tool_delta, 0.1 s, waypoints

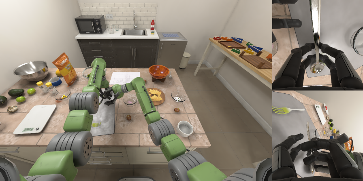R -222 519 463, -92 38 -8, -38 -85 37, 8, tips 18 -45 143, 18 -22 97, -18 -22 97, -18 -54 146. L -243 593 530, -1 98 -19, -100 0 7, 0, tips 19 5 145, 18 -6 145, -18 -3 145, -18 5 146. Base. Head 0 45. Camera 650, 0 71 71, 100 0 0

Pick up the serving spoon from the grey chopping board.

R497495513500500500499t500500500i500500500m500500501r500500500 L499500500500500500501t500488494i500517490m500516491r500481489 B500500500
